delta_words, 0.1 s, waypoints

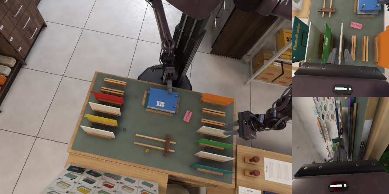R 183 942 448, 2 6 -100, 1 100 6, 0. L 417 858 226, -51 86 1, 20 10 98, 26. Base. Camera 988, 5 91 40, 100 -6 0

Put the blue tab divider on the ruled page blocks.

R down 7 near 1 tipaway 2 close 1 L left 1 down 24 near 2 tipaway 5 tipright 1 B500500500
